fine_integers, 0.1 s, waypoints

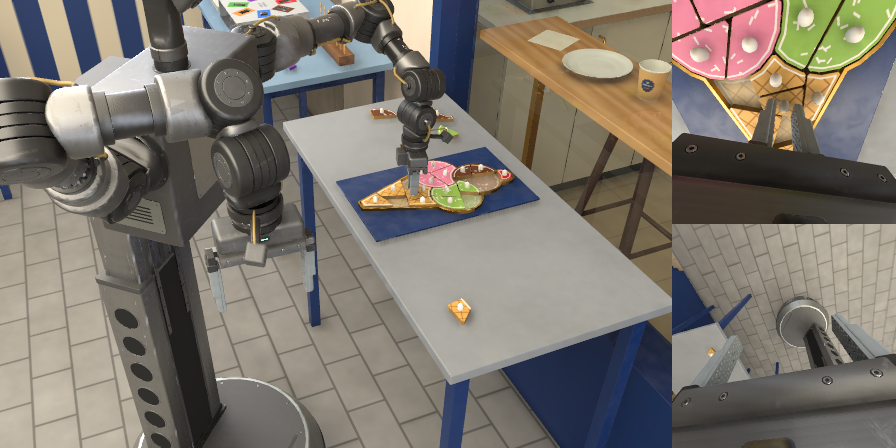R 410 -379 1285, 0 0 -100, -77 -64 0, 110. L 380 480 892, 0 0 -100, 44 -90 0, 20. Base. Camera 778 -1008 1945, -30 73 -61, 93 36 -3
41024,-37931,128480,28387,-13382,-14,11000,37958,48033,89221,-30585,-7174,73,1955,0,0,0

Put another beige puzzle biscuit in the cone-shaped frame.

41071,-37923,128438,28478,-13284,-80,11000,39050,45239,92221,-30584,-7168,75,1955,4,0,9
